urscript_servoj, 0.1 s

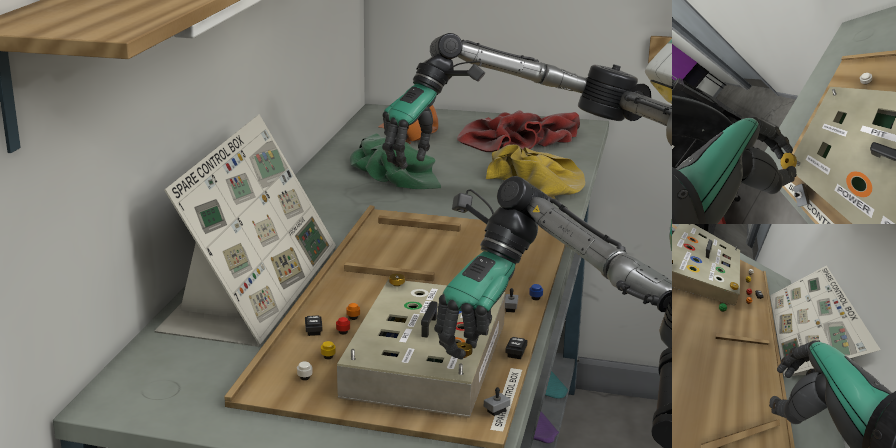R joints 108 39 -76 62 106 -76 -34, 662 -198 185, 0 -1 -100, 54 84 0, 37, tips 15 21 124, 23 72 125, 6 73 125, -10 40 66, -21 39 60. L joints 142 87 -119 131 62 -103 97, 435 387 121, 0 -1 -100, -51 -86 1, 18, tips 15 -30 124, 24 -63 125, 6 -62 125, -10 -42 56, -22 -42 51. Torso joints 169. Base. Camera 162 1782 898, 29 -88 -38, -95 -31 -2
servoj([1.8797, 0.6884, -1.3234, 1.0804, 1.8443, -1.3325, -0.6008]) # right
rq_move(158) # right
set_thumb([0.015, 0.021, 0.124]) # right
set_index([0.023, 0.072, 0.125]) # right
set_middle([0.006, 0.073, 0.125]) # right
set_ring([-0.010, 0.040, 0.066]) # right
set_little([-0.021, 0.039, 0.060]) # right
servoj([2.4827, 1.5130, -2.0718, 2.2847, 1.0836, -1.8052, 1.6955]) # left
rq_move(208) # left
set_thumb([0.015, -0.030, 0.124]) # left
set_index([0.024, -0.063, 0.125]) # left
set_middle([0.006, -0.062, 0.125]) # left
set_ring([-0.010, -0.042, 0.056]) # left
set_little([-0.022, -0.042, 0.051]) # left
set_torso([0.169])
set_base([0.000, 0.000, 0.0000])

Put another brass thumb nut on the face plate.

rq_move(157) # right
set_index([0.023, 0.073, 0.125]) # right
set_little([-0.021, 0.039, 0.059]) # right
servoj([2.4802, 1.5111, -2.0725, 2.2831, 1.0807, -1.8084, 1.6967]) # left
rq_move(247) # left
set_thumb([0.015, -0.038, 0.122]) # left
set_index([0.023, -0.059, 0.124]) # left
set_middle([0.006, -0.059, 0.124]) # left
set_ring([-0.010, -0.043, 0.056]) # left
